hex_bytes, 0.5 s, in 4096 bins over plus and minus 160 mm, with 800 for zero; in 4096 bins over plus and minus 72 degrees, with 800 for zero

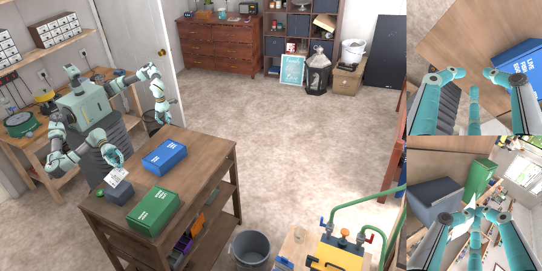R -600 1054 1210, 58 42 -70, 27 -91 -33, 0, tips 0 -7 146, 8 4 146, -3 5 145. L -381 1050 1594, 0 100 -1, 76 -1 -64, 36, tips 0 26 147, 22 -13 146, -23 -13 147. Base. Camera 2053, -8 60 80, 99 13 0

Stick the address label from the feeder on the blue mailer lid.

7FD8187F6800800800FFF800800800800800800800800800800800800800800800BE5800800800800800800800800800800800800
